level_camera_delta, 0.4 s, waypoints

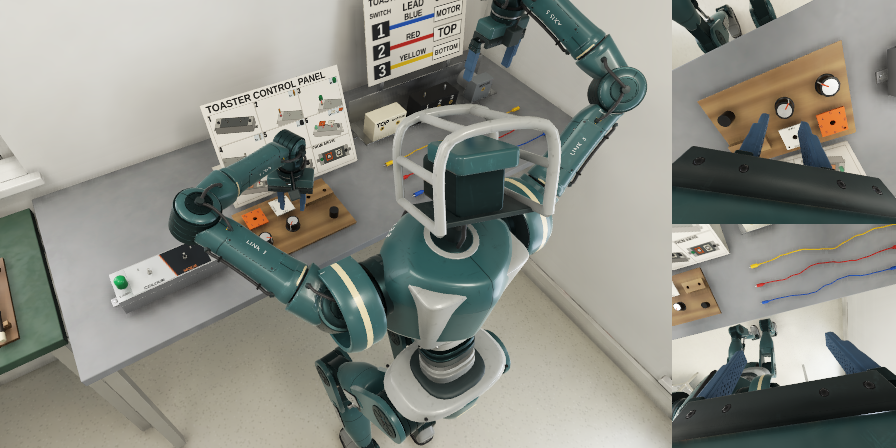R 375 585 936, 0 100 0, 86 0 51, 110. L -83 906 777, 0 100 1, -100 -1 5, 42. Base. Camera 1016, 3 78 62, 100 -4 0

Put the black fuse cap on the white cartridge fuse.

R500500500500500500500 L597514548500446499500 B500500500
